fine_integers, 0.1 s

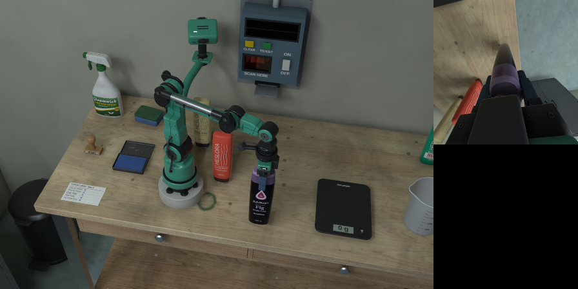R 267 -92 222, 0 0 -100, 0 -100 0, 40. Camera 310 -984 1215, -14 70 -70, 98 20 0
26661,-9163,22201,31405,-3,8,3973

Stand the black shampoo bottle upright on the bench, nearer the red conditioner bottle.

24442,-7772,22101,31404,-6,5,0
